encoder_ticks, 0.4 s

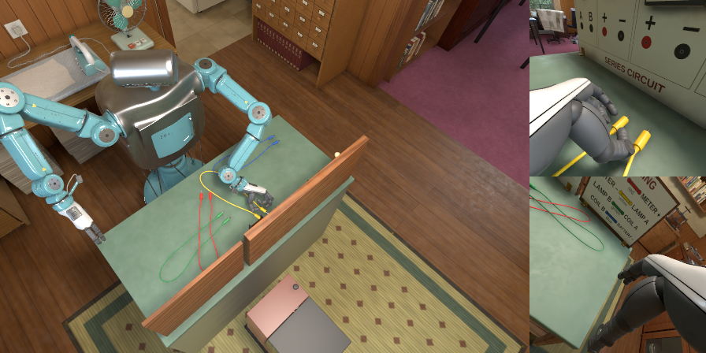R joints 35 147 -61 136 -14 8 128, 319 -469 154, 0 0 -100, 100 0 0, 96, tips 15 -12 123, 21 106 124, 4 106 125. L joints 95 13 -116 92 -152 88 1, 635 89 10, 66 -26 -70, -37 -93 -1, 14, tips 17 -26 107, 17 -68 108, 6 -43 74. Torso joints 202. Base. Camera 1040 -358 1294, -35 38 -86, 69 73 4
2449,3716,1353,3598,1885,2138,3504,96,15,-12,123,21,106,124,4,106,125,3134,2201,726,3092,322,3048,2060,14,17,-26,107,17,-68,108,6,-43,74,202,0,0,2048

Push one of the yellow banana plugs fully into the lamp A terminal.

2449,3716,1353,3598,1885,2138,3504,96,15,-12,123,21,106,124,4,106,125,3118,2190,720,3062,311,3032,2063,14,17,-26,107,17,-68,108,6,-43,75,202,0,0,2048
